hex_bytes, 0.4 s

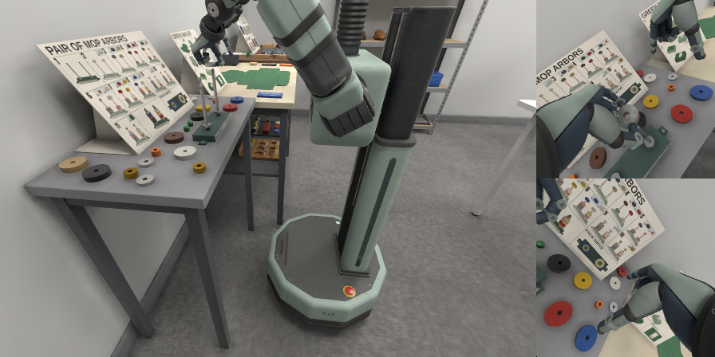R -184 131 982, 0 100 0, -99 0 12, 61, tips 13 -11 103, 13 89 104, 5 37 63, -9 34 56. L -176 148 825, 14 92 36, 93 0 -36, 19, tips 14 -17 91, 14 -61 92, 5 -37 57, -9 -35 50. Base. Camera 1150, 0 57 82, 100 0 0

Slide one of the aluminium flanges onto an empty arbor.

8008008008008008003FA8008008008008008008008008008008008007D081385E800800800CF1800800800800800800800800800800800800800800800
